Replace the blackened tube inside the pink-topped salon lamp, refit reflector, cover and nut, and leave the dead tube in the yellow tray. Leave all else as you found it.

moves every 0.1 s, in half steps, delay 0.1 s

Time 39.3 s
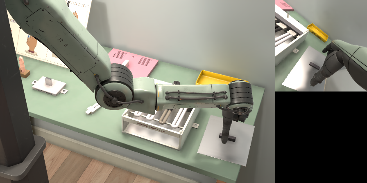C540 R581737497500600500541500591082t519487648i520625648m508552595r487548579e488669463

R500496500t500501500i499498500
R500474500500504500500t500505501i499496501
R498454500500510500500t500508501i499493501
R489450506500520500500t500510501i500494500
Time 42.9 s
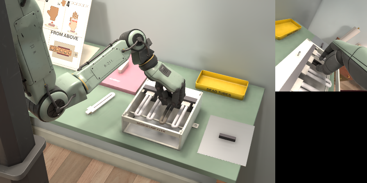C540 R533731519505600498591495459010t519536649i521577650m508553590r487549580e440685467

R500516500
R498514500
R500510500
R500506500
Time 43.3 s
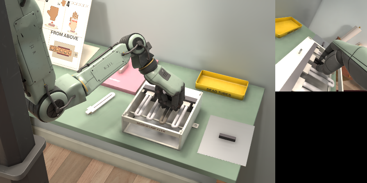C540 R533735519505600498591495459010t519536649i521577650m508553590r487548580e440685467

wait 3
Rt500501500i500498500
Rt501510497i502490497m500500498r500500498
Rt502519494i503481494m500500496r500500496
Rt503525492i504476492
Rm500500496r500500496
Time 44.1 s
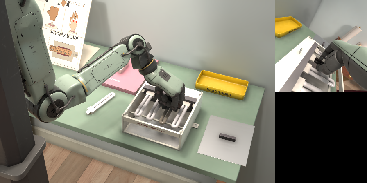C540 R533735519505600498591495459007t520537648i521575650m508553588r487549578e440685467

Ri504478492m500500496r500500497
Rm500500496r500500497
Rt502523492m500500496r500501497
R500500498
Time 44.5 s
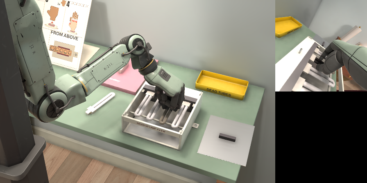C540 R533735519505600498591495459006t520538648i522575650m508553583r487549574e440685467

R497500494m500500496r500501497
R496500491
R493500487m500500497r500501497
R493500485m500501497
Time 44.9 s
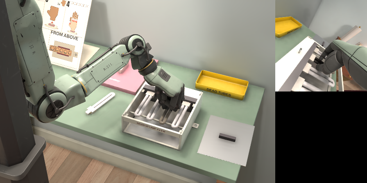C540 R533735518505600498591495459007t520538648i522575650m508553578r487550570e439685466

hold
Rr500501499
hold
hold
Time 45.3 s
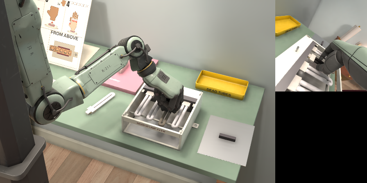C540 R532735516505600498591495459007t520538648i522575650m508554576r487551568e438685465

R498500498t502519494i502481493
Rt502516495i502484494
R497500496t502515495i502485495
R497500494t502513496i502487496
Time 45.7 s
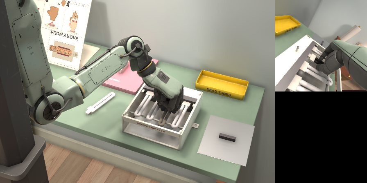C540 R532735516505600498591495459007t520538648i521575650m508554576r487551568e438685465

R496500491
R496498491t501512497i501488497
R499490494
R500480498t501511497i502489497
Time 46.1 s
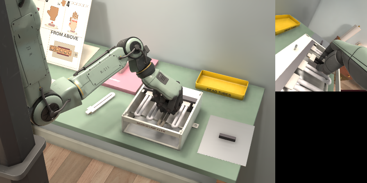C540 R531735514505600498591495459008t520538648i521575650m508554576r487551568e437685464

R500474500
R500468500500496500500
R502452502500488500500
R505440503500478500500
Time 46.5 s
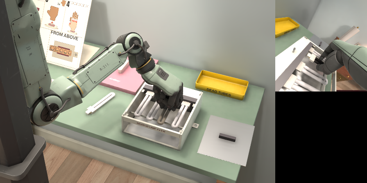C540 R531730514505600498592495461008t520538648i521575650m508554575r487551568e437685464

R518448517500470500500
R533466532500466498500
R545484544500464498500
R550496549500464500500
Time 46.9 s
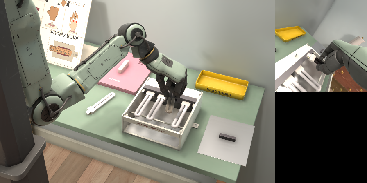C540 R535719518506600499598494481008t520538648i521575650m508554575r487551568e438685465

R555498552500466500500
R555498554500466500500
R555500554502464498500
R555500554502464498500t502510498
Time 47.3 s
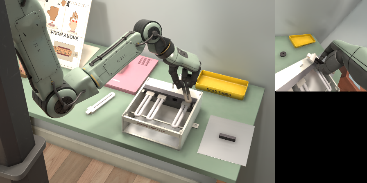C540 R547718530505600500600495508008t520538648i521575650m508554575r487551568e448683472

R557500554502464500500
R557500554502464500500
R557500554502466498500
R555500554502466498500
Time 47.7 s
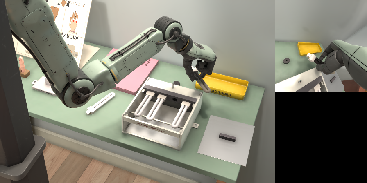C540 R559718542505600501593495536008t520537649i521575650m508554575r487551568e460680478

R555500554502464500500
R555500554502464500500
R555502554502464500500
R553508553502466500500
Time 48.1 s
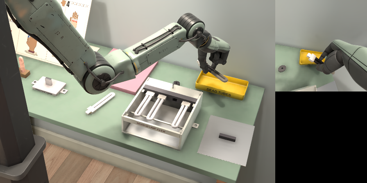C540 R572718554505600503580494560008t520537649i521575650m508554575r487551568e475673486

R545514544502470500500
R538520537502472500500
R530526531502476500500
R520538519502482500500
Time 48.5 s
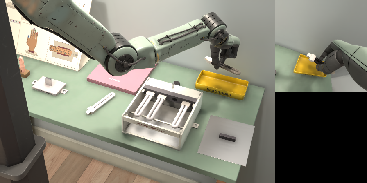C540 R582721565504600504563494578008t520537649i521575650m508554575r487551568e490661493

R510548510502486500500
R503544506502492500500
R498532500
R498518498
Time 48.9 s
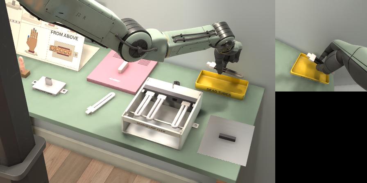C540 R586730568503600506553493584008t520537649i521575650m508554575r487551568e499653496

hold
hold
hold
R498508500e500508500
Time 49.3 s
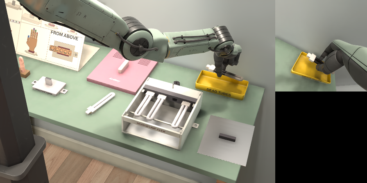C540 R585732567504600506554493584008t520537649i521575650m508554575r487551568e499652496

R498522500e500522500
R500538500e502532502
R500548500e505536503
R500546500e502536502
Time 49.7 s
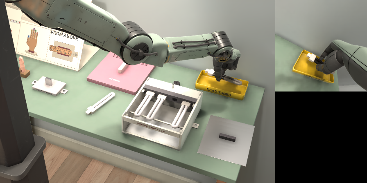C540 R585739567504600506554493584008t520537649i521575650m508554575r487551568e499656496

R500538502e500538502
R500530502e498542498
R500518500e495540497
hold
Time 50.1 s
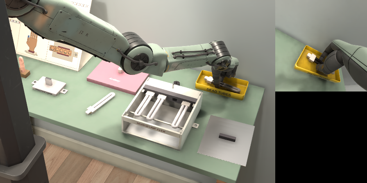C540 R585747568504600506554493584008t520537649i521575650m508554575r487551568e499665497

hold
hold
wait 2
R500502500t500506499i500495499
Rt500499500i500499500
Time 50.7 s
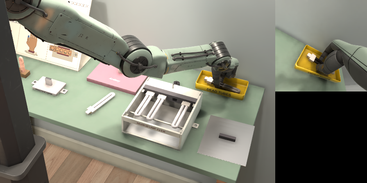C540 R585747568504600506554493584008t520537649i521575650m508554575r487551568e499668496

Ri500501500
Rt500499500
Rt500499500i500501500
Rt500498500
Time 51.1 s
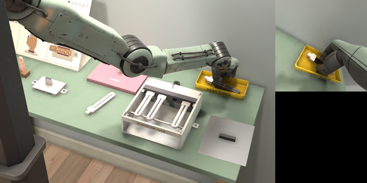C540 R585747568504600506554493584010t520536649i521577650m508554575r487551568e499667496

Rt500497500i500502500
Rt500496500
Rt500496500i500501499
R498492500t500496500e500490500
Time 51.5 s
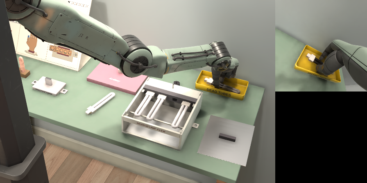C540 R585747568504600506554493584012t520535648i521579650m508554575r487551568e499667496

R498476500i500499500e500474500
R500458500t500499500m500499504r500499503e500462500
R500450500t500501500i499500500m500499507r500498507e498460498
R500450500m500500507r500497508e498462498
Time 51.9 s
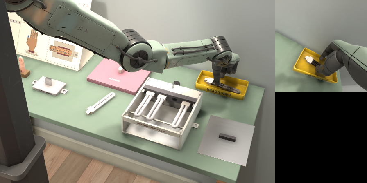C540 R585740568504600506554493584015t520532649i521578650m508553577r487551569e499663496

R498458500m500500504r500498508e500462500
R500472500t500501500m500500503e504456501
R500488500m500500503r500500503e505470503
Rr500500502
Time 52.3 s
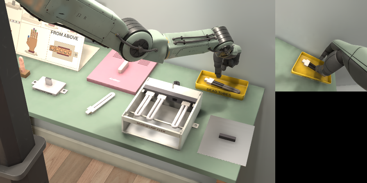C540 R585732568504600506554493584014t520533649i520579650m508553583r487548578e499653496

Rm500500503
Rm500500503
hold
R500494500m500500503
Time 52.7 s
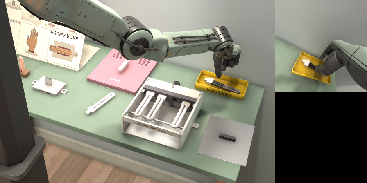C540 R585733568504600506554493584013t520533649i520579650m508553587r487548580e499652496

R500472500500498500500
R496450499500496500500
R469454490498488500500
R444468482498480500500
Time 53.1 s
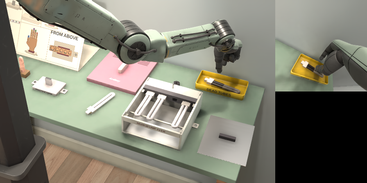C540 R584725567504600506551493586013t520533649i520579650m508552589r487548580e497655495

R429480479498474500500
R416484476498472502500
R407488473498470502500
R405492474498468502500
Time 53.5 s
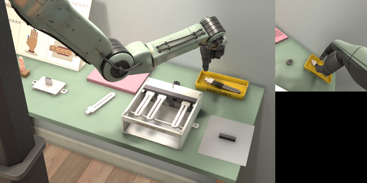C540 R567720562503600505534494594013t520533649i520579650m508552589r487548580e486666489

R403496472498470502500
R403498472499470504500
R403500472499468504500
R405502474498470502500
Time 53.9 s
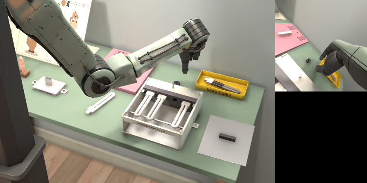C540 R546719556502600505511495599013t520533649i520579650m508552589r487548580e473674482

R403502474496470503500
R403502474496468503500
R403502474498468502500
R403502472498470502500
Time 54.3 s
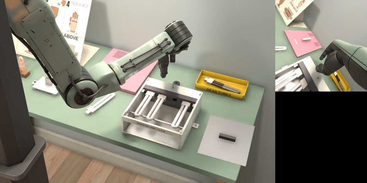C540 R524719550501600504488496599013t520533649i520579650m508552589r487548580e461680476

R403502472498470502500
R403502474498470502500
R403502474496470503500
R403504474496468503500
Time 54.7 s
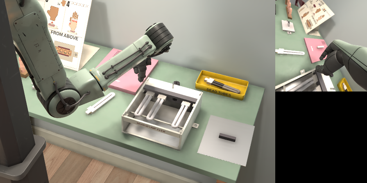C540 R503719543500600503466497594013t520533649i520579650m508552589r487548580e449683470

R403510474498468502500
R405518474498468500500
R409532473498468500500
R416546476498468502500
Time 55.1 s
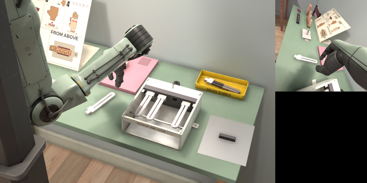C540 R484721538500600501447499585013t520533649i520579650m508552589r487548580e438685464

R422558478498470502500
R431568481498470500500
R448566486500474500500
R474558493500482500500
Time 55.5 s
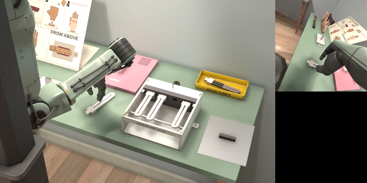C540 R465736532500600500427500568013t520533649i520579650m508552589r487548580e430685457

R491542498500490500500
R500520500
hold
hold
